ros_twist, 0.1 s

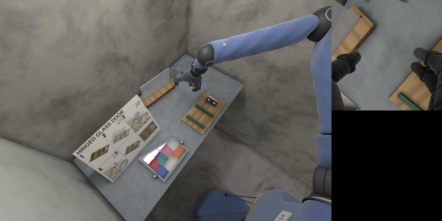R 803 -421 154, 33 -11 -94, -82 -53 -22, 96, tips 0 -60 177, 15 59 178, -15 59 178. Base. Camera 465 131 990, 34 -35 -88, -77 -64 -4

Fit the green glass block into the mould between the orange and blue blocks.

twist: {linear: {x: 0.152, y: -0.229, z: -0.063}, angular: {x: 0.40, y: 0.49, z: -0.85}}
gripper: {position: 0.097}
thumb: {thumb_x: 0.000, thumb_y: 0.000, thumb_z: 0.000}
index: {index_x: 0.000, index_y: 0.000, index_z: 0.000}
middle: {middle_x: 0.000, middle_y: 0.000, middle_z: 0.000}
cmd_vel: {linear: {x: 0.000, y: 0.000}, angular: {z: 0.00}}
